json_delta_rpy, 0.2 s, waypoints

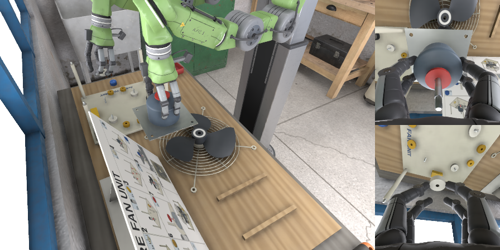R 711 -21 199, 31 9 -95, -30 95 -1, 29, tips 18 -22 147, 18 23 146, -18 20 146, -18 -18 146. L 594 275 215, 0 0 -100, 1 100 0, 78, tips 18 48 147, 18 -46 147, -18 -46 147, -18 49 147. Base. Camera 782 766 630, -34 -63 -69, -88 47 1

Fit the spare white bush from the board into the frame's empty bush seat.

{"right": {"position": {"x": 9.8, "y": -22.9, "z": -45.0}, "rotation": {"roll": 0.2, "pitch": -0.5, "yaw": 6.8}, "grip": 0.20, "thumb": {"thumb_x": 0.0, "thumb_y": 1.6, "thumb_z": -0.4}, "index": {"index_x": 0.0, "index_y": -2.7, "index_z": -0.1}, "middle": {"middle_x": 0.0, "middle_y": -0.7, "middle_z": 0.0}, "ring": {"ring_x": 0.0, "ring_y": 0.7, "ring_z": 0.0}}, "left": {"position": {"x": 0.1, "y": -0.5, "z": 4.7}, "rotation": {"roll": 0.1, "pitch": -0.1, "yaw": 0.0}, "grip": 0.50, "thumb": {"thumb_x": -1.7, "thumb_y": -29.1, "thumb_z": -4.1}, "index": {"index_x": 4.0, "index_y": 47.1, "index_z": -14.0}, "middle": {"middle_x": 4.0, "middle_y": 47.0, "middle_z": -13.0}, "ring": {"ring_x": 4.0, "ring_y": -50.0, "ring_z": -13.0}}, "base": {"forward": 0.1, "left": 0.0, "turn_left": 0.0}}
